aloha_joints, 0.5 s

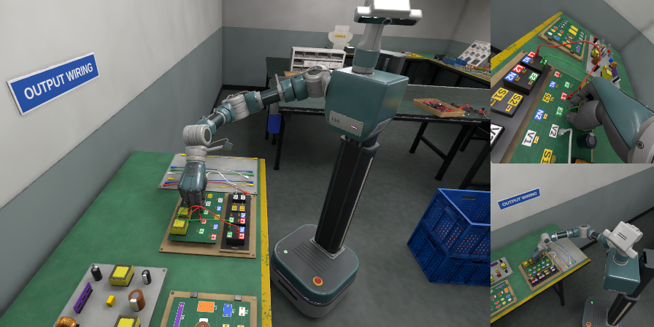R joints 60 40 -61 80 80 -55 -10, 637 -103 857, -4 13 -99, 74 67 6, 0, tips 15 37 124, 16 55 125, 6 44 69, -10 41 62, -21 40 56. Torso joints 654. Base. Camera 942 457 1425, -55 -64 -54, -78 63 5
[1.054, 0.700, -1.070, 1.405, 1.403, -0.968, -0.178, 0.00, 0.015, 0.037, 0.124, 0.016, 0.055, 0.125, 0.006, 0.044, 0.069, -0.010, 0.041, 0.062, -0.021, 0.040, 0.056, 0.654, 0.000, 0.000, 0.000]

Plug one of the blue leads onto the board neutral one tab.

[1.051, 0.708, -1.068, 1.414, 1.401, -0.968, -0.176, 0.05, 0.015, 0.033, 0.124, 0.016, 0.060, 0.125, 0.006, 0.045, 0.073, -0.010, 0.041, 0.065, -0.021, 0.040, 0.059, 0.654, 0.000, 0.000, 0.000]
